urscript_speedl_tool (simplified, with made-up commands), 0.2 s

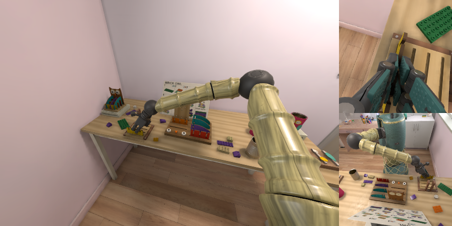R -228 505 586, -56 82 15, 26 0 97, 5. Base. Head -8 33. Camera 571, 0 54 84, 100 0 0

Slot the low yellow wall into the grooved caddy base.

speedl(in_tool([-0.020, 0.001, 0.031, 0.00, -0.03, 0.00]), a=5)
rq_move(255)
set_base([0.000, 0.000, 0.00])
set_head([0.00, 0.00])
